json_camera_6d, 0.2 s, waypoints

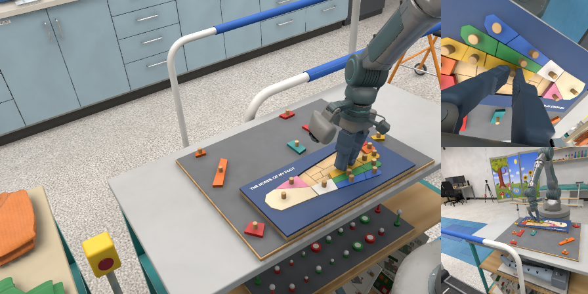R 313 44 1021, -7 87 48, -81 23 -54, 11. Base. Camera 1508, -11 -81 -58
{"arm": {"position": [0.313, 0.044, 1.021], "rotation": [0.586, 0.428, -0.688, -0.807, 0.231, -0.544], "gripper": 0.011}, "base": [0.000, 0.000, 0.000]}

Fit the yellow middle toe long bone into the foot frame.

{"arm": {"position": [0.312, 0.044, 1.022], "rotation": [0.583, 0.429, -0.690, -0.809, 0.229, -0.541], "gripper": 0.017}, "base": [0.000, 0.000, 0.000]}
